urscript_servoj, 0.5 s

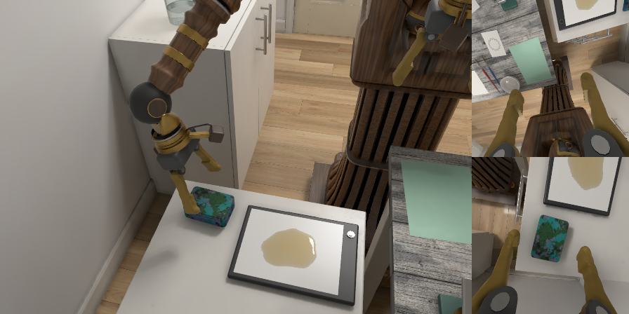R joints 113 25 -13 55 25 -65 -125, 551 -432 818, 3 35 -94, 100 -8 0, 100. L joints 149 -12 41 80 -14 -69 46, 427 -50 1040, 0 0 -100, 0 -100 0, 100. Torso joints 312. Camera 1008 -214 1407, -67 -21 -71, -26 97 -5
servoj([1.9729, 0.4278, -0.2273, 0.9681, 0.4296, -1.1393, -2.1894]) # right
rq_move(0) # right
servoj([2.5967, -0.2092, 0.7228, 1.3960, -0.2416, -1.2015, 0.8082]) # left
rq_move(0) # left
set_torso([0.312])

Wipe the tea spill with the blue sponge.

servoj([1.8771, 0.4284, -0.1829, 0.9387, 0.4473, -1.0832, -2.1927]) # right
rq_move(36) # right
